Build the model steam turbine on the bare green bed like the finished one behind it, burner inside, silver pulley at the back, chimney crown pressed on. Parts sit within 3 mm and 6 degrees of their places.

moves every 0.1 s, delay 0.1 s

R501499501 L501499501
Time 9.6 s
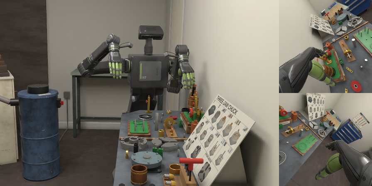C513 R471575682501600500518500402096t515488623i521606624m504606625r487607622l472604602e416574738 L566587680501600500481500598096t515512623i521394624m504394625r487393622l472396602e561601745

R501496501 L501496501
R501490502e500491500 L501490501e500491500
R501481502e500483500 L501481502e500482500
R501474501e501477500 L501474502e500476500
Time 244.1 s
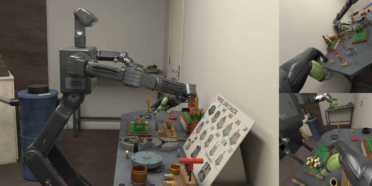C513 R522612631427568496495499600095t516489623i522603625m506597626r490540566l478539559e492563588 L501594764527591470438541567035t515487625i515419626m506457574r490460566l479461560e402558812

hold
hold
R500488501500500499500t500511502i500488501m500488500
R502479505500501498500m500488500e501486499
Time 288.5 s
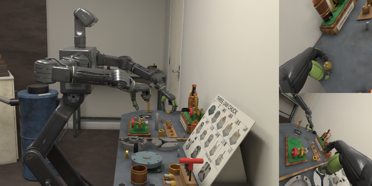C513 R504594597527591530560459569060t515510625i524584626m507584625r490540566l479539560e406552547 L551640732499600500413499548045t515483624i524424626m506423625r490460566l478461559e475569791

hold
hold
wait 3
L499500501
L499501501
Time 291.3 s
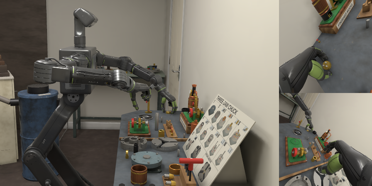C513 R504594596527591530560459569060t515510625i524584626m507584625r490540566l479539560e406552547 L551642732499600501413499549041t515482625i524426626m506425626r490460566l478461559e475570790

Lt500494500i500506500m500506500
L499500501t500494500i500506500m500505500
Lt500493499i500507499m500506499
Lt500492499i500507499m500506499
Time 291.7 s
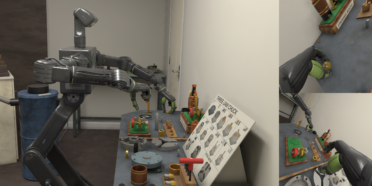C513 R504594597527591530560459569060t515510625i524584626m507584625r490540566l479539560e406552547 L551641732499600501413499549031t515478625i524433626m506432626r490460566l478461559e475570791

Lt500494498i500502499m500502499
Lt501489498i499503499m500503499r500500498l501500499
Lt501484496i499505498m500505498r500500497l501500497
Lt501483497
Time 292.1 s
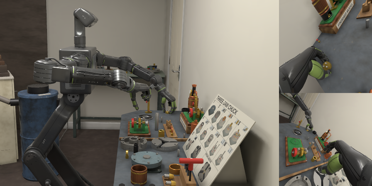C513 R504594596527591530560459569060t515510625i524584626m507584625r490540566l479539560e406552547 L551642733499600501413499549028t515477625i524435625m506433625r490460565l479461559e475570791

Li499506499m500506498r500500497
Lt501485497r500500497l501500498
Ll501499498
Li499507498r500500497l500499498
Ll500500498
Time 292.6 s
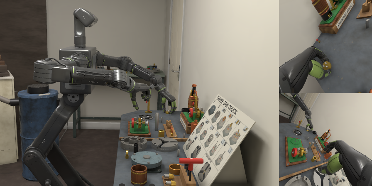C513 R504594597527591530560459569060t515510625i524584626m507584625r490540566l479539560e406552547 L551642733499600501413499549027t515476625i524435626m507433625r490460560l479460555e475570791

Lr500499497l500500498
hold
L499498501
L498488499i499506498r499499498l500499499
L495477494t501487497i499505499
L485476480t501489497m499505498l500499499e501490501
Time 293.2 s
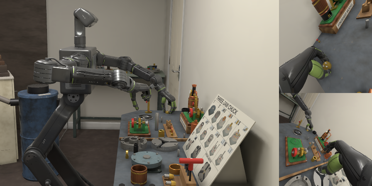C513 R504594597527591530560459569060t515510625i524584626m507584625r490540566l479539560e406552547 L551640732499600501413499549027t515476625i524435625m507433625r490459558l479460552e475570791

L474483466500500500500r500499499l500499499e504494497
L468489458t501488497i499506498m500506498r500498499e507499493
L466492455500500501500t501486497i499507498m500507498e510503489
L466494456e512504486
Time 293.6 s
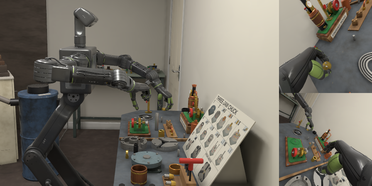C513 R504594597527591530560459569060t515510625i524584626m507584625r490540566l479539560e406552547 L542633719500600501413499549027t515476624i524435626m506433625r490458556l478458551e476567790

L466494456
L466494456500500501500m500507497
L466494456
L466494455
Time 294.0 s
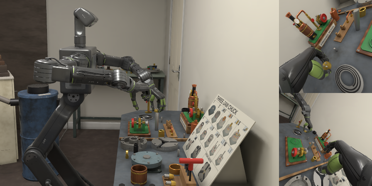C513 R504594596527591530560459569060t515510625i524584626m507584625r490540566l479539560e406552547 L528631700499600501413498548027t515476624i524435626m506433626r490457556l478458551e482570783

L466494456500501501500e519507466
L466494456e519506462
L466494456e518506458
L468495459500500501500e515506456
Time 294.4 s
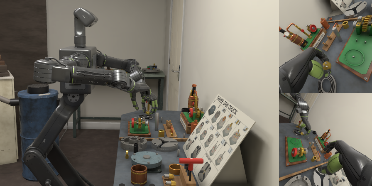C513 R504594596527591530560459569060t515510625i524584626m507584625r490540566l479539560e406552547 L515628680498600501413498549027t515476625i524435626m506433625r490457556l478458551e490573769

L471496463e512505458
L477503472e507508467
L485511482e502511478
L493513492499500500500e499510489
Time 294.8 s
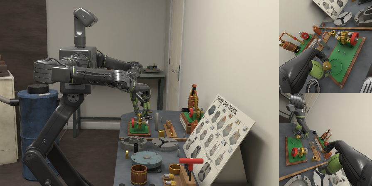C513 R504594596527591530560459569060t515510625i524584626m507584625r490540566l479539560e406552547 L503628664497600501413497549027t515476625i524435626m506433625r490457556l478458551e496576752

L498511499
L499506502
hold
hold
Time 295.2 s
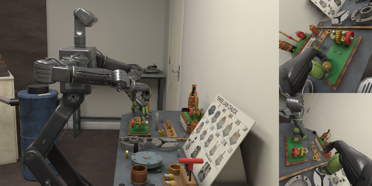C513 R504594597527591530560459569060t515510625i524584626m507584625r490540566l479539560e406552547 L502633662497600500413497549027t515476625i524435626m506433625r490457556l478458551e495580750

hold
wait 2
L500501501500500501500
L500504500
L500505500
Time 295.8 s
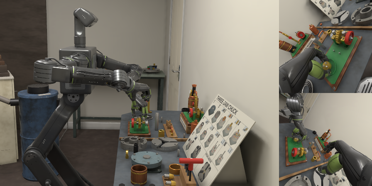C513 R504594596527591530560459569060t515510625i524584626m507584625r490540566l479539560e406552547 L502633661496600500413497549027t515476625i524435625m506433625r490457556l478458551e495580750

L499505501
L499503501
L499502501
L499501501
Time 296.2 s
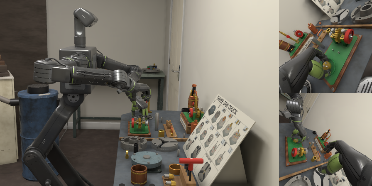C513 R504594596527591530560459569060t515510625i524584626m507584625r490540566l479539560e406552547 L502636661496600500413496549027t515476625i524435625m506433625r490457556l478458551e495581749

hold
hold
hold
hold
L499499501t501493499i500503499m500503499
